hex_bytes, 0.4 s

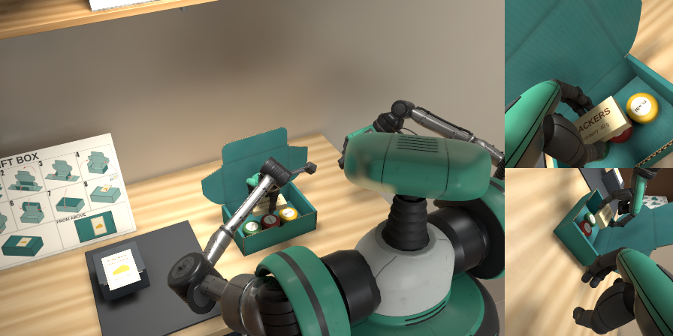R 266 908 1170, -15 94 31, -90 0 -43, 36, tips 15 21 125, 23 72 125, 6 73 125, -10 40 66, -22 39 60. L 7 948 1057, -1 100 1, 30 1 -95, 40, tips 15 -19 124, 23 -73 125, 6 -73 125, -10 -42 56, -22 -41 51. Base. Camera 1912, -2 61 79, 100 4 0

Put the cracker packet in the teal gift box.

8008008008008008009E38008008008008008008008008008008008008008008008577E5803800800800BDF7F37F67FF8008008008008008007F47F57F4800800800800800800
